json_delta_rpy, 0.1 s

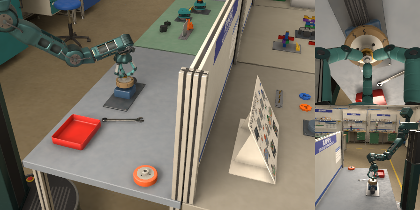R 547 271 128, 5 3 -100, 44 -90 0, 22, tips 0 -19 135, 17 10 136, -17 10 136. Base. Camera 714 -1416 1059, 1 83 -55, 100 0 2

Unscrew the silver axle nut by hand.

{"arm": {"position": {"x": 0.4, "y": 0.1, "z": -0.2}, "rotation": {"roll": 0.3, "pitch": 0.3, "yaw": -11.5}, "grip": 0.16, "thumb": {"thumb_x": 0.0, "thumb_y": 0.0, "thumb_z": 1.0}}}
